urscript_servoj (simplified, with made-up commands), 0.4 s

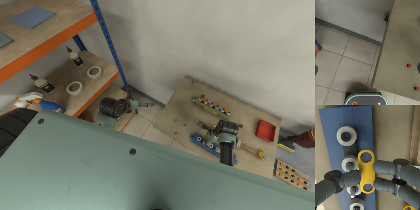R joints -11 2 101 2 -91 16, 355 -247 912, 0 1 -100, 96 -27 0, 13, tips 0 -16 129, 12 14 131, -12 14 131. L joints -28 4 138 12 -72 96, 393 205 1095, 60 -17 -78, -2 -98 20, 126, tips 0 75 145, 12 -74 147, -12 -74 147. Torso joints 945. Base. Camera 112 18 1687, 44 13 -89, 29 -96 0
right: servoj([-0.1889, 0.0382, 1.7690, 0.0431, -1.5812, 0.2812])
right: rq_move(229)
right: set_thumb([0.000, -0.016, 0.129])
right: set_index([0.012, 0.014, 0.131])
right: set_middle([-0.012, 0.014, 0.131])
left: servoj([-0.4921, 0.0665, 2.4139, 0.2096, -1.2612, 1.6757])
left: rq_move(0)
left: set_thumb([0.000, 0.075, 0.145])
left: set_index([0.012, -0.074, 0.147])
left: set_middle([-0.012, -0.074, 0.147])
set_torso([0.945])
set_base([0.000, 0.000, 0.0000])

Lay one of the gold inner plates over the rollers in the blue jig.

right: servoj([-0.2284, 0.0064, 1.8018, 0.0018, -1.5444, 0.2735])
right: rq_move(255)
right: set_thumb([0.000, -0.010, 0.126])
right: set_index([0.012, 0.009, 0.129])
right: set_middle([-0.012, 0.009, 0.129])
left: servoj([-0.4942, 0.0703, 2.4150, 0.2114, -1.2591, 1.6786])
set_base([0.000, 0.000, -0.0001])
